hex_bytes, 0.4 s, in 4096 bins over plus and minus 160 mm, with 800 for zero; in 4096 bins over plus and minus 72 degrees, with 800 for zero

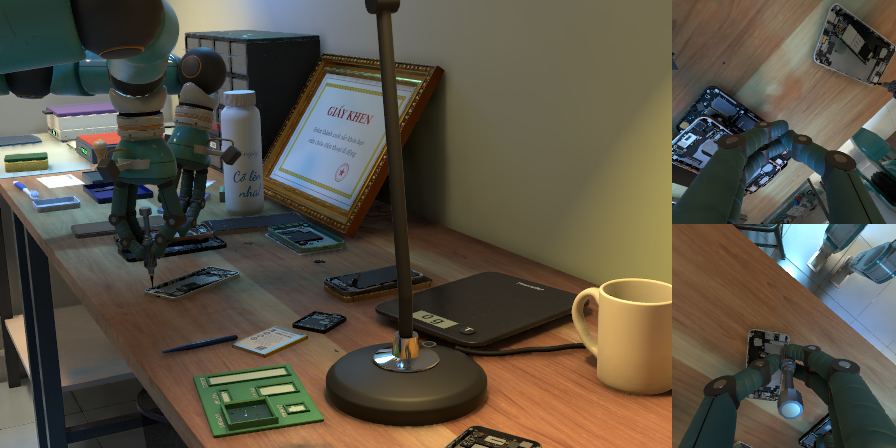R -254 326 1187, 1 100 0, -92 0 39, 4, tips 0 -11 144, 12 10 146, -12 11 146. L -250 339 1356, -20 95 -24, -34 -29 -89, 0, tips 0 5 145, 12 -3 147, -12 -5 146. Base. Camera 391, -1 25 97, 100 2 0

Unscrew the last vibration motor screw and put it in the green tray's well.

7EB8057FF7FF805419FFF8008007F4800800800800815815800800800800800800FFF800800800800800800800800800800800800
